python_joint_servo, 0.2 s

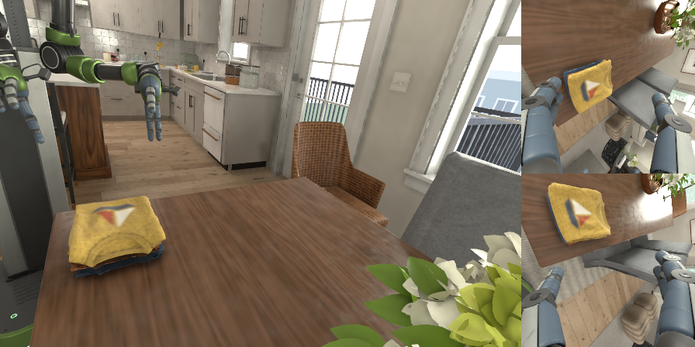R joints -43 -14 125 3 -95 58, 407 -4 271, 74 1 -67, 63 -35 70, 126, tips 0 -74 145, 12 73 146, -12 73 147. L joints 28 -20 115 81 -54 96, 493 255 271, 66 -28 -70, 62 -33 71, 126, tips 0 74 146, 12 -73 147, -12 -73 147. Torso joints 763. Base. Camera 1190 -77 465, -60 70 -39, 72 69 12
right.servo_j([-0.748, -0.244, 2.189, 0.057, -1.661, 1.011])
right.gripper.move(0.126)
right.move_thumb(0.000, -0.074, 0.145)
right.move_index(0.012, 0.073, 0.146)
right.move_middle(-0.012, 0.073, 0.147)
left.servo_j([0.494, -0.350, 2.002, 1.414, -0.948, 1.680])
left.gripper.move(0.126)
left.move_thumb(0.000, 0.074, 0.146)
left.move_index(0.012, -0.073, 0.147)
left.move_middle(-0.012, -0.073, 0.147)
torso.move(0.763)
base.move(0.000, 0.000, 0.000)

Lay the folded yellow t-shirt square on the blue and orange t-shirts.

finish()
